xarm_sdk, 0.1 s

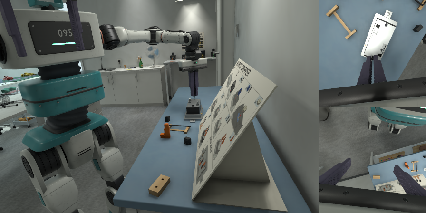R 300 -115 363, 0 0 -100, 0 100 0, 128. L 345 482 92, 0 0 -100, -57 -82 0, 7. Base. Camera 811 -336 351, -62 72 -32, 78 62 -10
right.set_servo_cartesian([299.9, -114.8, 362.8, 180.0, 0.0, -180.0])
right.set_gripper_position(850)
left.set_servo_cartesian([345.2, 481.9, 91.7, -179.9, 0.1, -35.0])
left.set_gripper_position(46)
base.move(0.0, 0.0, 0.0)

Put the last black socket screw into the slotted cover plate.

right.set_servo_cartesian([300.0, -114.8, 362.8, 180.0, 0.0, -180.0])
left.set_servo_cartesian([345.6, 481.0, 89.2, -180.0, 0.0, -35.1])
left.set_gripper_position(2)
base.move(-0.1, 0.0, 0.0)
